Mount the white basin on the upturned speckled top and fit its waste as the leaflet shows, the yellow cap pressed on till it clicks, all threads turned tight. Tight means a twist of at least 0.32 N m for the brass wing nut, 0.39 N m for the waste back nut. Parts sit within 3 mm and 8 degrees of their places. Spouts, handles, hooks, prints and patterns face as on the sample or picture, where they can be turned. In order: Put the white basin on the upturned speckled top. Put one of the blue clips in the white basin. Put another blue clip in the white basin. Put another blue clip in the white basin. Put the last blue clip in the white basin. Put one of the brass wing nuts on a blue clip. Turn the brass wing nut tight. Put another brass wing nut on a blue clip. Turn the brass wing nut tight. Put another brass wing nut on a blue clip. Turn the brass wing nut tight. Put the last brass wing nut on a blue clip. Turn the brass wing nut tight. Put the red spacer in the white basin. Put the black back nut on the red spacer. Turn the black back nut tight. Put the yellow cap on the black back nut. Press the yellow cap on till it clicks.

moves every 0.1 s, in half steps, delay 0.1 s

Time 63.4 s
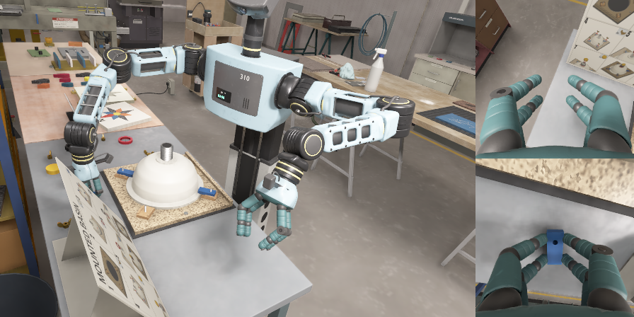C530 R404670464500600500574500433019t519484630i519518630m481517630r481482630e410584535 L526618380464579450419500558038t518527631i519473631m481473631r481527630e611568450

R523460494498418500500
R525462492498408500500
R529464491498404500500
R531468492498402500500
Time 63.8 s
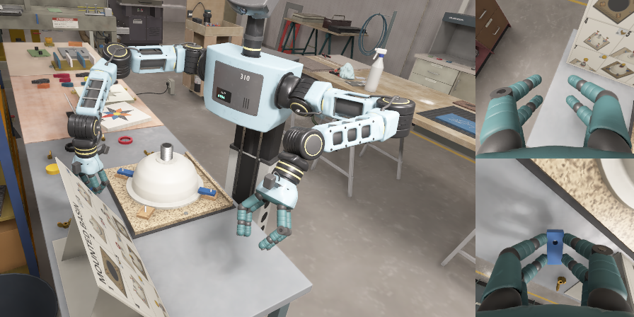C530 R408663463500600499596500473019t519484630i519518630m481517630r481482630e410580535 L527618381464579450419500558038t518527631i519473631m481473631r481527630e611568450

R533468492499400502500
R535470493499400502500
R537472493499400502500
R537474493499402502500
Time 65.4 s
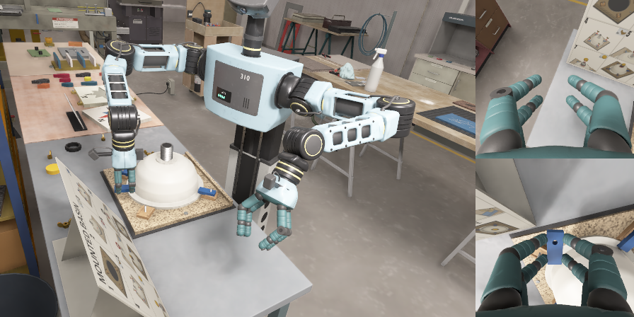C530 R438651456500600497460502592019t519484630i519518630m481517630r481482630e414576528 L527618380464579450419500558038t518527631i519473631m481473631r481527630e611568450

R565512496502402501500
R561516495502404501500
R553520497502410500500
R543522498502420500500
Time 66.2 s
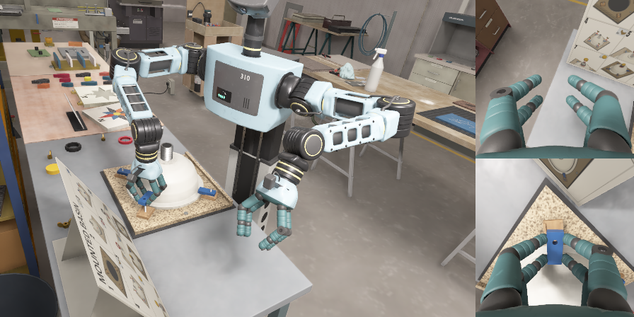C530 R453656454500600500403500525019t519484630i519518630m481517630r481482630e421580520 L527618380464579450419500558038t518527631i519473631m481473631r481527630e611568450

hold
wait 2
R499504504500496500500
R497508505500494500500
R497512505500494500500
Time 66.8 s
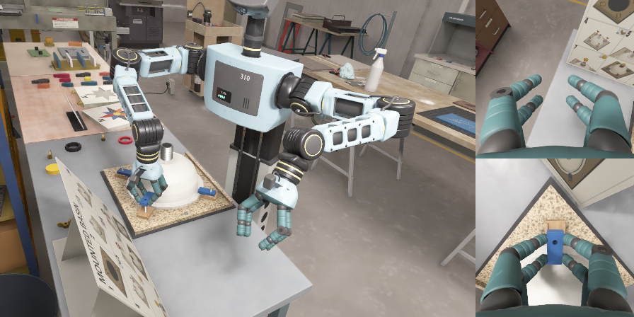C530 R454657454500600500402500521019t519484630i519518630m481517630r481482630e421580520 L527618380464579450419500558038t518527631i519473631m481473631r481527630e611568450

R499514504
R499516504i500475488r500523490
R499516504
R499516502
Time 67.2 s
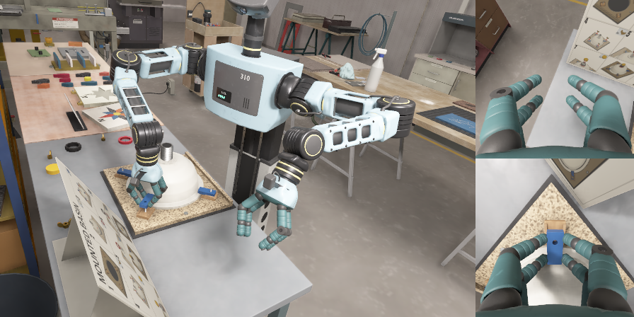C530 R453659454500600500402500518019t519484630i519518630m481517630r481482630e421581520 L527618380464579450419500558038t518527631i519473631m481473631r481527630e611568450

R499518502
R501518504
R501518504
R500514502
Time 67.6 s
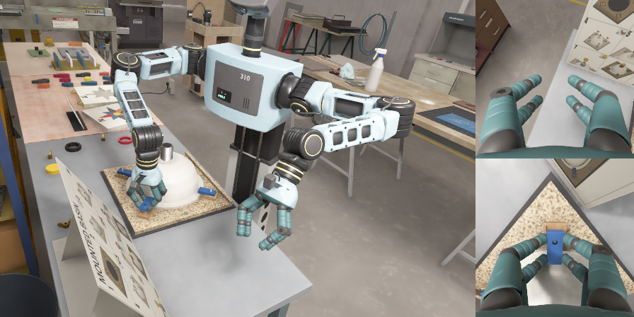C530 R453662454500600500402500518018t519484630i519518630m481517630r481482630e422582520 L527618380464579450419500558038t518527631i519473631m481473631r481527630e611568450

R499512502
hold
hold
hold
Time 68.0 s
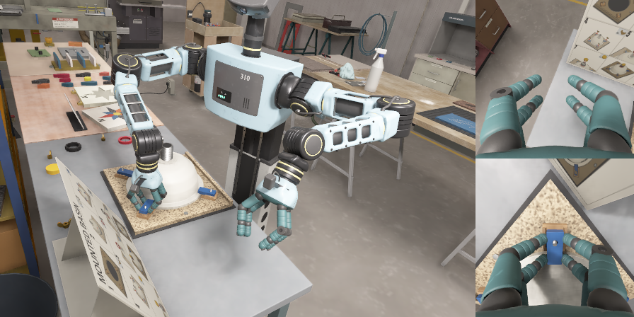C530 R453664454500600500402500518018t519484630i519518630m481517630r481482630e422584519 L527618381464579450419500558038t518527631i519473631m481473631r481527630e611568450

Rt500507498i500487495m500487495r500512496
R501504504t499500500i500500501m500501500r500501500
Rt500498500i500502500m500502500r500498500
Rt500496500i500504500m500504500r500496500
Rt500488501i500510500m500511500r500489500
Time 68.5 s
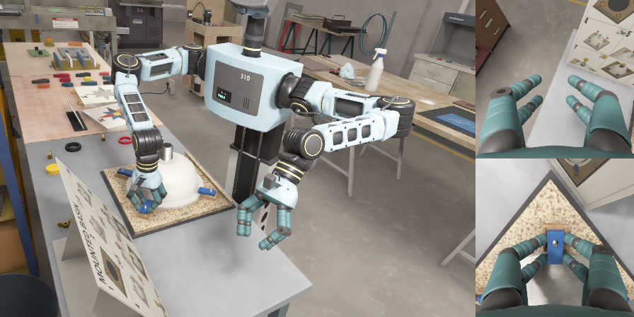C530 R453664454500600500402500518022t518483630i519520631m481520631r481481630e422584519 L527618381464579450419500558038t518527631i519473631m481473631r481527630e611568450

Rt500484501i500512500m500512500r500488500
R499500502m500509500r500492500
R499494502t500495500i500504500
R499472504t500500501
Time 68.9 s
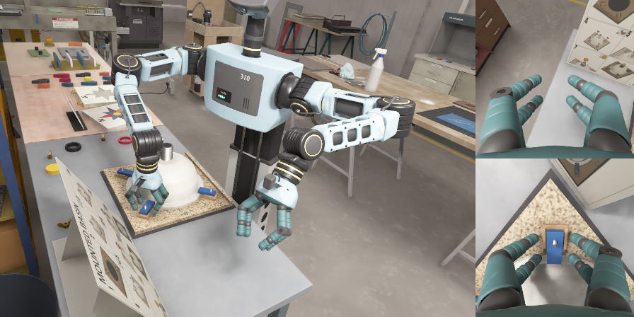C530 R453665454500600500402500518047t518468631i519531631m481530631r481470631e422584519 L527618380464579450419500558038t518527631i519473631m481473631r481527630e611568450

R493446506500498502500
R472422513t500501500
R444410522503496503500
R414418537503492503500
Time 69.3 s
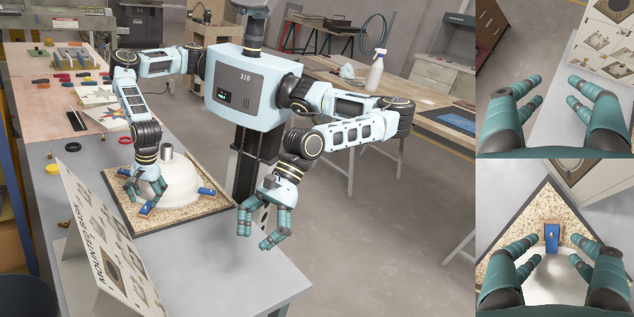C530 R451656455499600500402499517046t518469631i519531631m481531631r481470631e420580521 L527618380464579450419500558038t518527631i519473631m481473631r481527630e611568450

R391434551503490503500
R377454561503490503500e447472579
R371470569505490503500e451480584
R370484573504490501500e456486583
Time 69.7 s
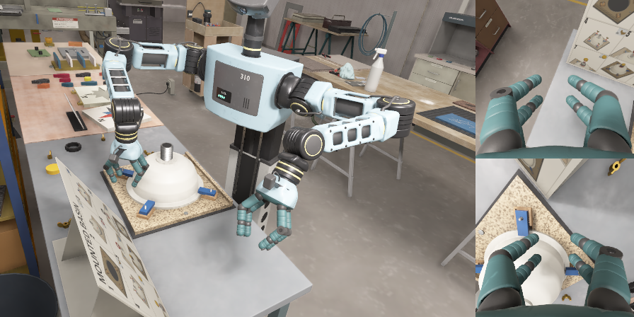C530 R434646463497600501401497512046t518469631i519531631m481531631r481470631e412574531 L526618381464579450419500559038t518527631i519473631m481473631r481527630e611568450

R371492577504488501500e460496588
R372500581502488501500e464504589
R372504583502488501500e470506590
R374508584502488500500
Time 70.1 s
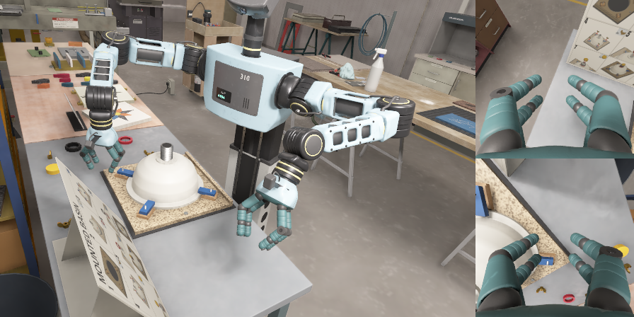C530 R413645475497600503400496506046t518469631i519531631m481531631r481470631e405573546 L527618380464579450419500559038t518527631i519473631m481473631r481527630e611568450

R377510586500488500500
R379514587500486500500
R380516589500486500500
R382518591500486500500
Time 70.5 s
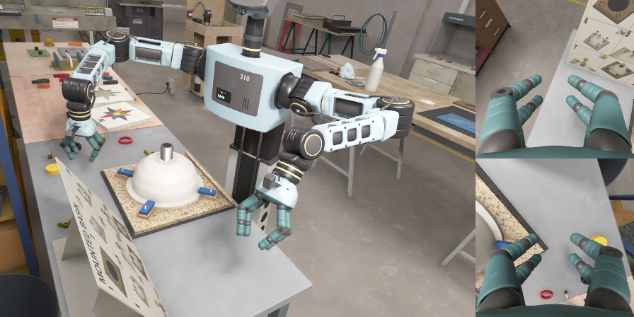C530 R392646489497600502400497498046t518469631i519531631m481531631r481470631e402575561 L526618381464579450419500559038t518527631i519473631m481473631r481527630e611568450

R382520591500486500500
R385524592500486498500
R385526592500484498500e500512535
R387530594500484498500e500512527
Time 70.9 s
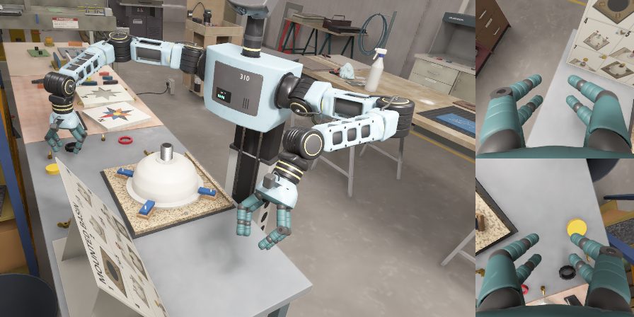C530 R373650503498600502400498490046t518469631i519531631m481531631r481470631e401577571 L526617381464579450419500559038t518527631i519473631m481473631r481527630e611568450

R390534591498484499500e502512518
R399536584498484500500
R411538575498486500500
R432536558498488500500
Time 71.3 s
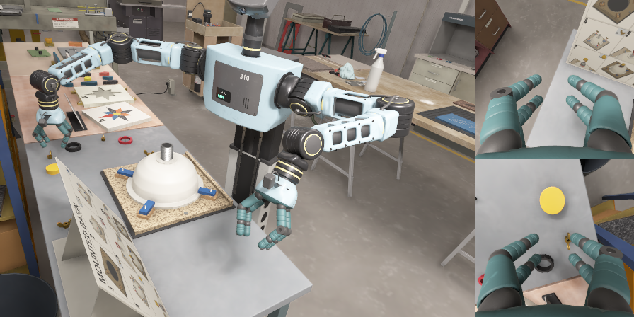C530 R355656518500600500402500481046t518469631i519531631m481531631r481470631e401580575 L526617381464579450419500559038t518527631i519473631m481473631r481527630e611568450

R452530541500490500500
R475520523
R490510511500496502500
hold
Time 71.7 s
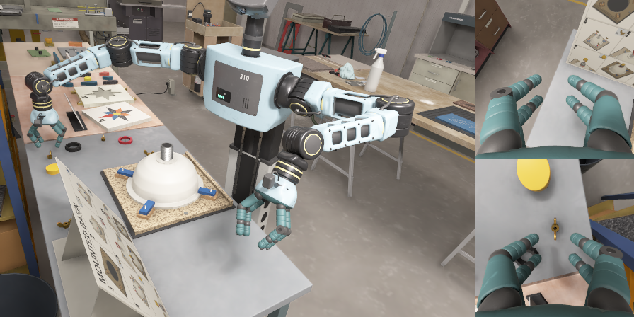C530 R347661524500600500403500476046t518469631i519531631m481531631r481470631e401582574 L526617381464579450419500558038t518527631i519473631m481473631r481527630e611568450

hold
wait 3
R502498500
R504498499
R504498499
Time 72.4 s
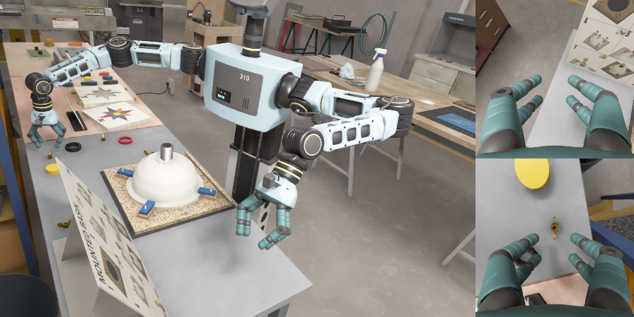C530 R347661524500600500403500476046t518469631i519531631m481531631r481470631e401583574 L526617381464579450419500558038t518527631i519473631m481473631r481527630e611568450

hold
hold
R504506491t500506500i500494500m500494500r500505500
R506516482t500512500i500488500m500488500r500511500
R508524475500502498500t500512500r500511500
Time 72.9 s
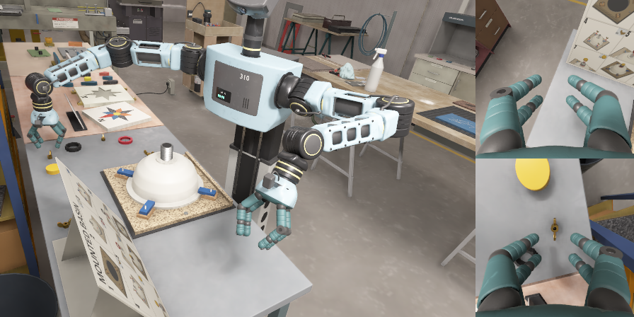C530 R347661524500600500403500476044t518470631i519530631m481530631r481471631e401583573 L526617381464579450419500558038t518527631i519473631m481473631r481527630e611568450

R508526475t500505500i500495500m500495500r500505500
R508530482t500504499i500492498m500492498r500507498
R506530490t500503500i500496500m500496500r500503500
R503526497t500505499i500493498m500493498r500506499
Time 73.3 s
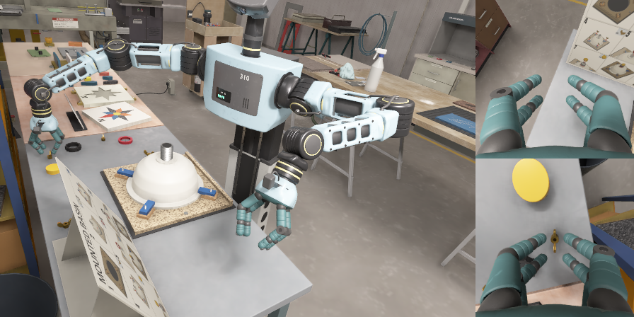C530 R348666520501600500403501476024t518480631i519520631m481520631r481480630e401585569 L526618381464579450419500558038t518527631i519473631m481473631r481527630e611568450

R500518500t500510497i500486495m500486495r500514496
R502510501t500501500i500498500m500498500r500501500
Rt500506498i500491497m500491497r500509497
Rt500495502i500507503m500507503r500494503
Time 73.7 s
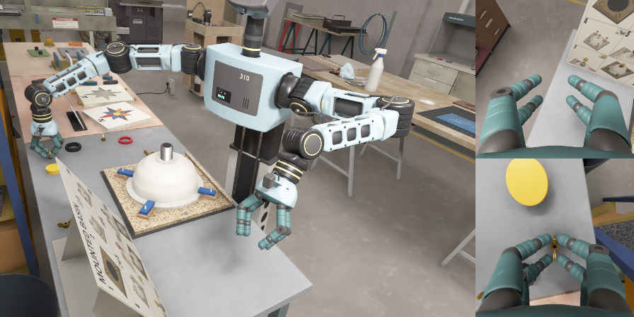C530 R348669519501600500403501476005t518488629i519510628m481509628r481490628e401587567 L526617381464579450419500558038t518527631i519473631m481473631r481527630e611568450

Ri500506503
Rm500508503r500493503
Rr500496501
R500500502t500504501i500496501m500497501r500504501
